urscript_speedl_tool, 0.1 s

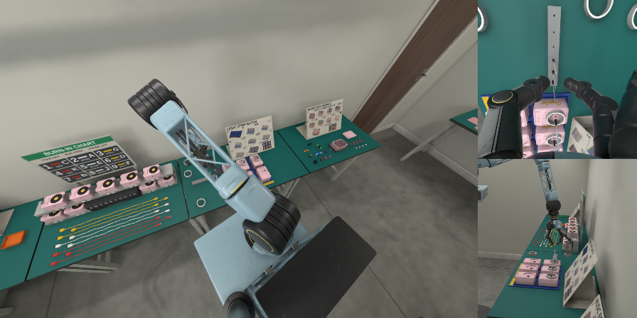R -252 988 650, -4 99 9, -36 -10 93, 22, tips 0 -24 176, 30 120 161, 0 21 178, -30 125 156. Camera 1933, 0 80 60, 100 0 0

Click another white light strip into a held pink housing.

speedl(in_tool([0.007, -0.003, 0.045, 0.01, 0.03, -0.03]), a=5)
rq_move(218)
set_thumb([0.000, 0.000, 0.000])
set_index([0.000, 0.000, 0.000])
set_middle([0.000, 0.000, 0.000])
set_ring([0.000, 0.000, 0.000])
